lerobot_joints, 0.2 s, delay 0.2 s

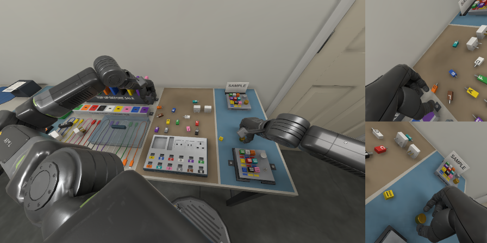R joints 92 24 -97 106 54 -57 54, 480 36 26, 0 0 -100, 78 63 0, 16, tips 15 25 125, 15 69 125, 6 43 73, -10 41 65, -22 39 59. L joints 119 108 -102 128 70 -70 34, 359 463 123, 0 0 -100, -98 -20 0, 10, tips 15 -29 124, 15 -65 125, 7 -43 74, -10 -40 66, -21 -39 60. Torso joints 219. Base. Head 37 46. Camera 112 51 499, 47 42 -78, 60 -80 -7
{"right_j1.pos": 91.7, "right_j2.pos": 23.8, "right_j3.pos": -97.5, "right_j4.pos": 105.6, "right_j5.pos": 53.7, "right_j6.pos": -57.1, "right_j7.pos": 54.0, "right_grip.pos": 17, "right_thumb_x.pos": 14.6, "right_thumb_y.pos": 24.6, "right_thumb_z.pos": 124.7, "right_index_x.pos": 15.2, "right_index_y.pos": 68.6, "right_index_z.pos": 125.4, "right_middle_x.pos": 6.3, "right_middle_y.pos": 43.0, "right_middle_z.pos": 73.3, "right_ring_x.pos": -9.6, "right_ring_y.pos": 41.0, "right_ring_z.pos": 65.0, "right_little_x.pos": -21.9, "right_little_y.pos": 39.3, "right_little_z.pos": 59.1, "left_j1.pos": 118.8, "left_j2.pos": 107.9, "left_j3.pos": -101.8, "left_j4.pos": 127.9, "left_j5.pos": 70.4, "left_j6.pos": -70.0, "left_j7.pos": 33.7, "left_grip.pos": 10, "left_thumb_x.pos": 15.0, "left_thumb_y.pos": -29.3, "left_thumb_z.pos": 124.0, "left_index_x.pos": 15.2, "left_index_y.pos": -64.5, "left_index_z.pos": 125.0, "left_middle_x.pos": 6.7, "left_middle_y.pos": -43.4, "left_middle_z.pos": 73.7, "left_ring_x.pos": -10.1, "left_ring_y.pos": -40.2, "left_ring_z.pos": 66.3, "left_little_x.pos": -21.1, "left_little_y.pos": -39.1, "left_little_z.pos": 59.7, "t1.pos": 218.6, "forward.pos": 0.0, "left.pos": 0.0, "turn_left.pos": 0.0, "pan.pos": 37.3, "tilt.pos": 45.8}

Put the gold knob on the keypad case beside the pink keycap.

{"right_j1.pos": 90.7, "right_j2.pos": 23.8, "right_j3.pos": -97.8, "right_j4.pos": 105.2, "right_j5.pos": 52.4, "right_j6.pos": -56.7, "right_j7.pos": 54.3, "right_grip.pos": 17, "right_thumb_x.pos": 14.6, "right_thumb_y.pos": 23.9, "right_thumb_z.pos": 124.7, "right_index_x.pos": 15.1, "right_index_y.pos": 68.7, "right_index_z.pos": 125.3, "right_middle_x.pos": 5.7, "right_middle_y.pos": 43.5, "right_middle_z.pos": 73.8, "right_ring_x.pos": -9.6, "right_ring_y.pos": 40.5, "right_ring_z.pos": 65.1, "right_little_x.pos": -20.9, "right_little_y.pos": 39.4, "right_little_z.pos": 60.0, "left_j1.pos": 118.7, "left_j2.pos": 107.9, "left_j3.pos": -101.8, "left_j4.pos": 127.8, "left_j5.pos": 70.5, "left_j6.pos": -70.0, "left_j7.pos": 33.6, "left_grip.pos": 10, "left_thumb_x.pos": 14.8, "left_thumb_y.pos": -29.2, "left_thumb_z.pos": 124.0, "left_index_x.pos": 15.1, "left_index_y.pos": -64.3, "left_index_z.pos": 124.9, "left_middle_x.pos": 6.6, "left_middle_y.pos": -43.6, "left_middle_z.pos": 73.4, "left_ring_x.pos": -10.2, "left_ring_y.pos": -40.2, "left_ring_z.pos": 65.7, "left_little_x.pos": -21.6, "left_little_y.pos": -38.9, "left_little_z.pos": 59.8, "t1.pos": 218.7, "forward.pos": 0.0, "left.pos": 0.1, "turn_left.pos": 0.0, "pan.pos": 37.2, "tilt.pos": 45.8}
